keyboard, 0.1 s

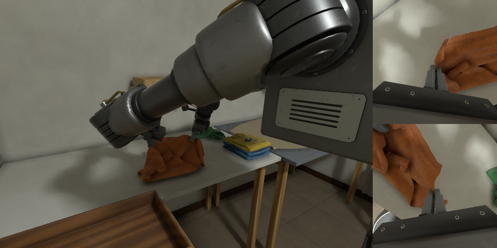R 31 333 860, -29 90 32, 16 -28 95, 5. L -159 348 809, -14 88 46, 95 25 -20, 3. Base. Camera 1234, 0 29 96, 100 0 0

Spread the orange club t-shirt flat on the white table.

R> d4 r9 i2 q2 j1 z2 L> d4 r9 s4 i1 e2 j2 x3
